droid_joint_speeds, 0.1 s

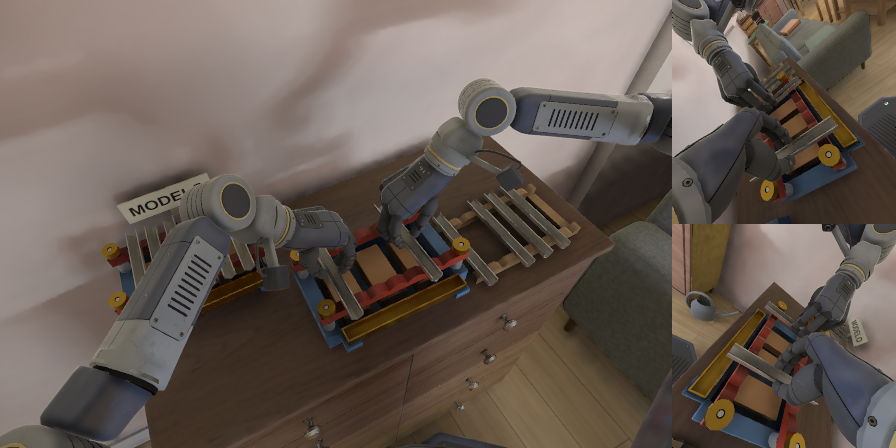R joints 47 72 -87 101 95 -63 -35, 428 -62 1029, 0 4 -100, 11 99 4, 15, tips 15 30 124, 24 60 125, 7 60 125, -10 42 56, -22 41 51. L joints 43 77 -88 91 108 -68 -56, 444 75 1030, 0 -4 -100, 12 99 -4, 16, tips 15 -32 124, 23 -63 125, 6 -63 125, -10 -42 56, -22 -41 51. Torso joints 666. Base. Camera 115 224 1588, 56 -28 -78, -53 -85 -7

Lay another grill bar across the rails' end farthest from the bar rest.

[0.00, -0.07, -0.05, -0.03, -0.06, 0.03, -0.04, 0.99, 0.000, 0.000, 0.000, 0.000, 0.000, 0.000, 0.000, 0.000, 0.000, 0.000, 0.000, 0.000, 0.000, 0.000, 0.000, 0.00, -0.06, -0.04, -0.02, -0.04, 0.02, -0.04, 0.99, 0.000, 0.000, 0.000, 0.000, 0.000, 0.000, 0.000, 0.000, 0.000, 0.000, 0.000, 0.000, 0.000, 0.000, 0.000, 0.000, 0.000, 0.000, 0.00]
